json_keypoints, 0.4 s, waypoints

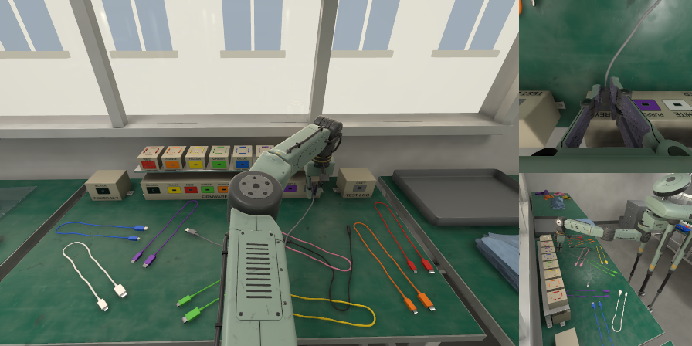R 942 6 60, 15 4 -99, -26 96 0, 14. Base. Camera 242 22 568, 82 21 -54, 25 -97 0
{"arm": {"points": [924.7, 1.0, 179.0, 946.7, -10.1, 60.4, 937.8, 22.4, 60.5]}, "base": [0.0, 0.0, 0.000]}

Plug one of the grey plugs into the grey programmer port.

{"arm": {"points": [929.4, 2.1, 178.9, 949.8, -1.9, 60.3, 944.3, 17.3, 60.4]}, "base": [-0.3, 0.2, 0.000]}
